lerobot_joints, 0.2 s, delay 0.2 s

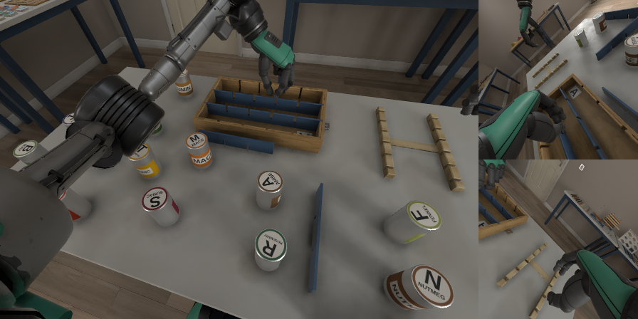R joints 103 76 -84 113 -104 64 -151, 537 -290 975, 1 -1 -100, 98 20 1, 40, tips 15 19 124, 24 74 126, 6 75 125, -10 41 66, -21 39 59. L joints 79 15 -39 51 79 -95 -68, 624 91 916, 1 1 -100, 7 100 1, 1, tips 15 -39 124, 24 -55 126, 6 -55 125, -10 -41 62, -21 -39 57. Torso joints 204. Base. Head 17 43. Camera 152 24 1244, 57 21 -79, 29 -96 -5
{"right_j1.pos": 102.7, "right_j2.pos": 75.9, "right_j3.pos": -84.4, "right_j4.pos": 113.1, "right_j5.pos": -104.2, "right_j6.pos": 64.0, "right_j7.pos": -151.4, "right_grip.pos": 42, "right_thumb_x.pos": 14.6, "right_thumb_y.pos": 19.2, "right_thumb_z.pos": 124.4, "right_index_x.pos": 24.1, "right_index_y.pos": 74.3, "right_index_z.pos": 125.6, "right_middle_x.pos": 6.3, "right_middle_y.pos": 74.8, "right_middle_z.pos": 125.3, "right_ring_x.pos": -9.8, "right_ring_y.pos": 40.7, "right_ring_z.pos": 66.3, "right_little_x.pos": -21.4, "right_little_y.pos": 38.8, "right_little_z.pos": 59.3, "left_j1.pos": 78.7, "left_j2.pos": 14.9, "left_j3.pos": -39.1, "left_j4.pos": 50.9, "left_j5.pos": 78.9, "left_j6.pos": -94.8, "left_j7.pos": -68.3, "left_grip.pos": 1, "left_thumb_x.pos": 14.8, "left_thumb_y.pos": -38.9, "left_thumb_z.pos": 123.9, "left_index_x.pos": 24.4, "left_index_y.pos": -55.4, "left_index_z.pos": 125.8, "left_middle_x.pos": 6.0, "left_middle_y.pos": -55.1, "left_middle_z.pos": 124.9, "left_ring_x.pos": -10.1, "left_ring_y.pos": -41.2, "left_ring_z.pos": 62.4, "left_little_x.pos": -21.3, "left_little_y.pos": -39.5, "left_little_z.pos": 56.7, "t1.pos": 204.0, "forward.pos": 0.0, "left.pos": 0.0, "turn_left.pos": 0.0, "pan.pos": 17.1, "tilt.pos": 43.0}

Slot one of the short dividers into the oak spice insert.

{"right_j1.pos": 102.7, "right_j2.pos": 75.9, "right_j3.pos": -84.4, "right_j4.pos": 113.1, "right_j5.pos": -104.2, "right_j6.pos": 64.0, "right_j7.pos": -151.4, "right_grip.pos": 42, "right_thumb_x.pos": 14.8, "right_thumb_y.pos": 20.0, "right_thumb_z.pos": 124.4, "right_index_x.pos": 24.1, "right_index_y.pos": 73.6, "right_index_z.pos": 124.9, "right_middle_x.pos": 6.3, "right_middle_y.pos": 74.8, "right_middle_z.pos": 125.2, "right_ring_x.pos": -9.8, "right_ring_y.pos": 40.7, "right_ring_z.pos": 65.8, "right_little_x.pos": -21.2, "right_little_y.pos": 38.9, "right_little_z.pos": 59.5, "left_j1.pos": 79.0, "left_j2.pos": 15.5, "left_j3.pos": -41.2, "left_j4.pos": 52.5, "left_j5.pos": 80.5, "left_j6.pos": -103.9, "left_j7.pos": -81.3, "left_grip.pos": 17, "left_thumb_x.pos": 14.8, "left_thumb_y.pos": -31.2, "left_thumb_z.pos": 124.5, "left_index_x.pos": 23.6, "left_index_y.pos": -62.7, "left_index_z.pos": 125.5, "left_middle_x.pos": 5.9, "left_middle_y.pos": -62.6, "left_middle_z.pos": 125.4, "left_ring_x.pos": -10.1, "left_ring_y.pos": -41.2, "left_ring_z.pos": 65.0, "left_little_x.pos": -20.9, "left_little_y.pos": -39.0, "left_little_z.pos": 59.2, "t1.pos": 204.0, "forward.pos": -0.1, "left.pos": 0.1, "turn_left.pos": 0.0, "pan.pos": 16.9, "tilt.pos": 42.9}
